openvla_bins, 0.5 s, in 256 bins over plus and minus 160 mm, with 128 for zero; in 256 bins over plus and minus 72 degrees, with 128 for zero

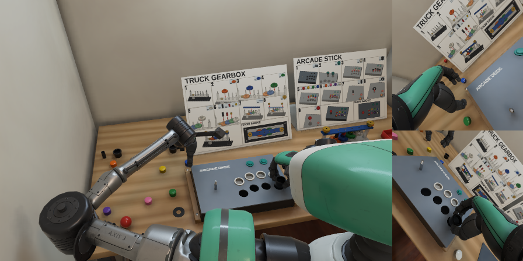R 268 159 922, 2 77 63, -52 -53 67, 23, tips 15 28 124, 23 66 125, 6 66 125, -10 42 57, -22 42 51. L -19 86 958, 2 78 63, -1 63 -78, 48, tips 15 -15 124, 24 -78 126, 6 -78 125, -9 -40 66, -21 -39 60. Base. Camera 789, -2 -78 -63

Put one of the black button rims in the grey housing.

128 132 131 128 128 128 21 128 128 128 128 128 128 128 128 128 128 128 128 128 128 128 128 128 128 128 128 128 126 128 128 128 128 128 128 128 128 128 128 128 128 128 128 128 128 128 128
